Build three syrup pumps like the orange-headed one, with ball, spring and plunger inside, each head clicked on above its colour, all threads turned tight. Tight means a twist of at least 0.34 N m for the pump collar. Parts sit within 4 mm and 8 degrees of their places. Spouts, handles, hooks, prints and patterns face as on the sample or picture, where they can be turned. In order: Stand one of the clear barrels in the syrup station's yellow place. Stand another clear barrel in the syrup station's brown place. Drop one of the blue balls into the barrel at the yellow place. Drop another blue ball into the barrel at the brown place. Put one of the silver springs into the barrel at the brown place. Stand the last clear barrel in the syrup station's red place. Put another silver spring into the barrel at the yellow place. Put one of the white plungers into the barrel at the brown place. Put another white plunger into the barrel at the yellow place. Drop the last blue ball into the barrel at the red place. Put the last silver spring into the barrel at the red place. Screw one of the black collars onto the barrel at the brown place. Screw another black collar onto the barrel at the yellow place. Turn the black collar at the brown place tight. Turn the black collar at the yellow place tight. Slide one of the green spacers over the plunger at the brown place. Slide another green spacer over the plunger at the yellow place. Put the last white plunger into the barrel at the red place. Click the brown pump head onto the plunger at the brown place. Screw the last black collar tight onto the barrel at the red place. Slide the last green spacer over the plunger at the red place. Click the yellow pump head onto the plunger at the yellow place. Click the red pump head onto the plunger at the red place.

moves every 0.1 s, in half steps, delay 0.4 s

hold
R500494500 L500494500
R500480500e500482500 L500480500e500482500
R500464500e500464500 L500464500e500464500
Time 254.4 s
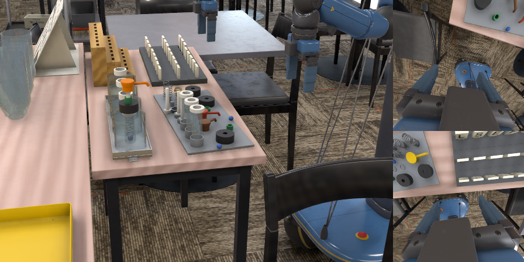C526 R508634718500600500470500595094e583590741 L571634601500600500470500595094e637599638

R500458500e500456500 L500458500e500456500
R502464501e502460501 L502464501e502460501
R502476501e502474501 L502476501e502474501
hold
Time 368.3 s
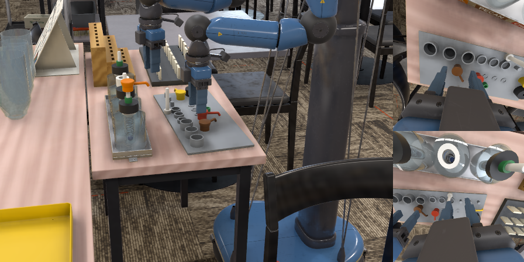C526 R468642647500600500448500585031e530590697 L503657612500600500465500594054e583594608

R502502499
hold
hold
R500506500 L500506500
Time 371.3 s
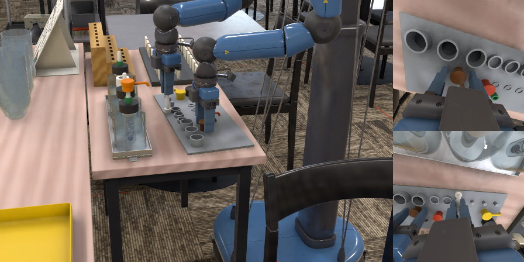C526 R478656643500600500446500584010e535591698 L507672614500600500462500593054e584594607

R445418487500502500500
R438422485
R434432485500502500500
R434448485
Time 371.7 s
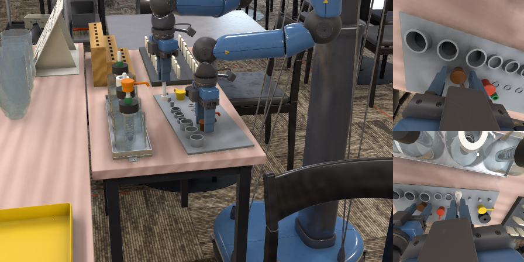C526 R474644642500600500447500585010e533591697 L507672614500600500462500593054e584594607

R435466487500502500500
R437484487500502500500
R445498487
R463502491
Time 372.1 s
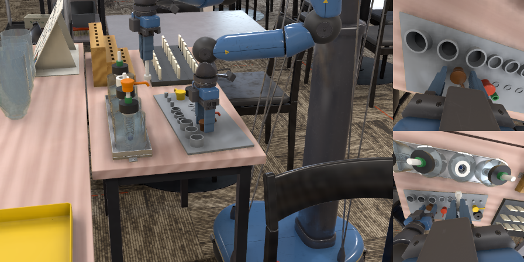C526 R461627639500600500448500585010e521586689 L507672614500600500462500593054e584594607

R479502495
hold
hold
hold
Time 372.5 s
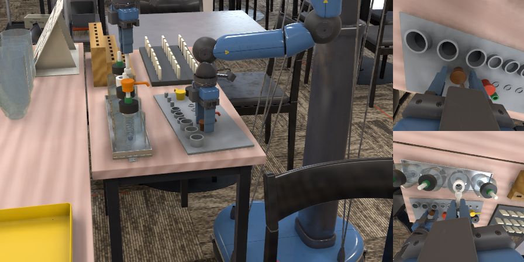C526 R447623636501600500449500586010e510578683 L507672614500600500462500593054e584594607

hold
hold
R500508500
R500514500
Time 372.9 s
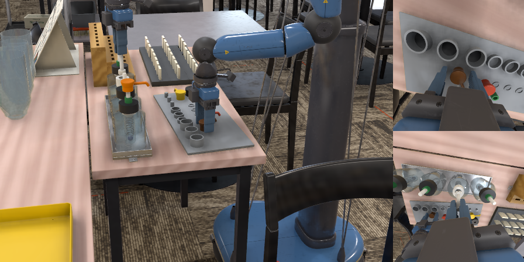C526 R445623636500600500449500586010e508577682 L507672614500600500462500593054e584594607

R500514500
R500514500
R502518500
R502524500
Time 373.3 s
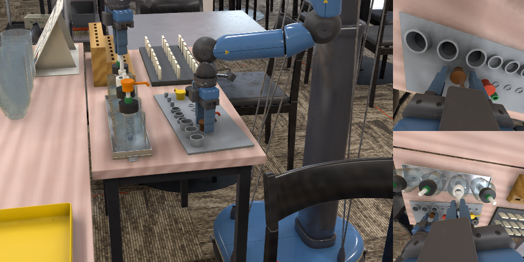C526 R445624635500600500449500586010e508577682 L507672614500600500462500593054e584594607

R500532500
R500536500
R500530500
R500522500
